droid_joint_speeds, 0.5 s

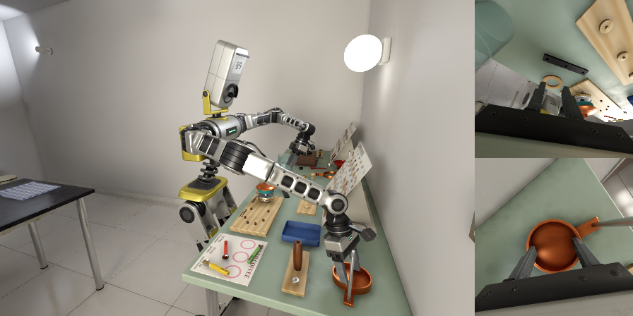R joints 89 36 -121 56 -85 50 46, 610 -355 821, 27 -11 -96, -40 -92 -1, 70. L joints 102 64 -110 109 -63 88 -110, 333 255 943, -39 -23 -89, 50 -87 0, 32. Torso joints 407. Base. Camera 549 -974 1314, -38 89 -26, 92 38 -5

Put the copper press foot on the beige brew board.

[0.08, 0.04, 0.00, 0.08, -0.01, 0.06, 0.00, 0.19, 0.00, 0.01, 0.00, 0.01, 0.00, 0.00, 0.00, 0.71, 0.000, 0.000, 0.000, 0.000]
